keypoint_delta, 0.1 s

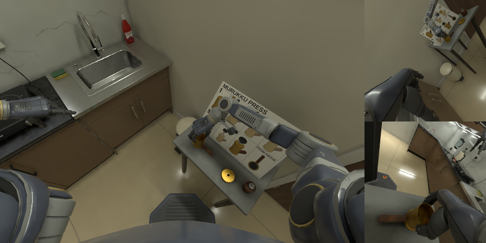R 93 686 339, 0 100 0, -95 0 -31, 50, tips 15 14 124, 24 78 125, 6 80 126, -10 43 56, -22 42 51. L -489 479 318, 1 96 28, -89 14 -43, 72, tips 15 12 123, 15 -105 124, 6 -44 75, -9 -40 67, -22 -39 60. Base. Head 0 57. Camera 763, 0 84 54, 100 0 0

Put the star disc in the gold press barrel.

R498501504486499495515499505t502530493i498484497m500487497r500500500l500500500 L500500500504500502496501498t500500500i500500501m500501500r500500500l500500500 B500500500
